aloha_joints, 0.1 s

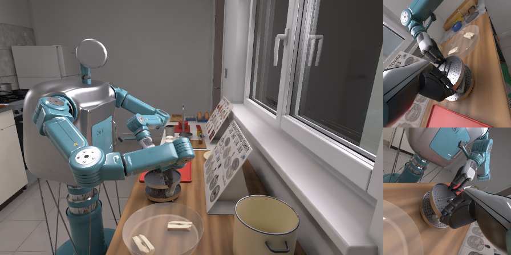R joints 71 40 -59 78 109 -92 -90, 493 -194 99, 0 13 -99, -53 84 11, 0, tips 16 40 124, 20 52 126, 5 53 126. L joints 71 12 -85 121 25 -84 58, 397 -80 99, 12 -2 -99, -73 67 -10, 0, tips 15 -40 124, 21 -53 125, 3 -54 125. Torso joints 241. Base. Camera 659 -997 573, -9 95 -29, 100 10 1
[1.244, 0.218, -1.484, 2.111, 0.440, -1.464, 1.017, 0.00, 0.015, -0.040, 0.124, 0.021, -0.053, 0.125, 0.003, -0.054, 0.125, 1.239, 0.698, -1.031, 1.354, 1.904, -1.607, -1.578, 0.00, 0.016, 0.040, 0.124, 0.020, 0.052, 0.126, 0.005, 0.053, 0.126, 0.241, 0.000, 0.000, 0.000]

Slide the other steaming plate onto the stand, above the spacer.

[1.212, 0.227, -1.511, 2.092, 0.396, -1.432, 1.018, 0.00, 0.017, -0.058, 0.116, 0.020, -0.044, 0.121, 0.004, -0.043, 0.119, 1.211, 0.690, -1.036, 1.335, 1.884, -1.586, -1.608, 0.01, 0.018, 0.058, 0.116, 0.020, 0.040, 0.120, 0.005, 0.043, 0.121, 0.241, 0.000, 0.000, 0.000]
